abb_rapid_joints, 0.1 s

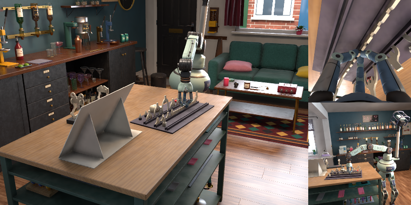R joints 77 67 46 6 66 109, 146 -676 39, 1 0 -100, -99 14 -1, 2, tips 0 -10 147, 6 6 145, -6 6 146. Torso joints 307. Base. Camera 798 -2421 683, -42 85 -32, 90 44 0
MoveAbsJ [76.9,67.2,45.7,6.4,65.7,108.6], vmax, fine, tool0;
g_MoveTo 1.7;
Set_thumb [0.0,-10.5,146.6];
Set_index [5.8,5.7,145.2];
Set_middle [-5.5,5.7,145.6];
Set_torso [306.9];
Set_base [0.0,0.0,0.0];

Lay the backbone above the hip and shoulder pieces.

MoveAbsJ [76.9,66.6,45.8,6.3,66.2,108.6], vmax, fine, tool0;
g_MoveTo 27.6;
Set_thumb [0.0,17.2,128.1];
Set_index [-19.8,-12.3,121.3];
Set_middle [21.4,-13.5,120.5];
